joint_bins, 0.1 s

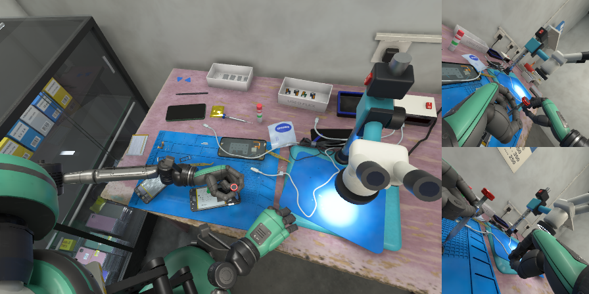R joints 24 21 -61 106 -42 -53 67, 494 46 50, 61 10 -79, 76 24 61, 0, tips 13 40 123, 21 48 125, 4 50 125, -12 51 122, -28 53 109. L joints -18 41 -9 113 136 -18 -22, 423 140 81, 23 -96 -14, -97 -23 1, 0, tips 19 -38 106, 19 -54 107, 7 -45 63, -10 -43 56, -22 -41 51. Torso joints 245. Camera 362 -77 694, 13 52 -84, 88 -45 -15

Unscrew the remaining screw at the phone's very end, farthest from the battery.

128 128 128 128 128 128 128 1 128 128 128 128 128 128 128 128 128 128 128 128 128 128 128 123 119 130 132 125 137 124 0 128 128 128 128 128 128 128 128 128 128 128 128 128 128 128 128
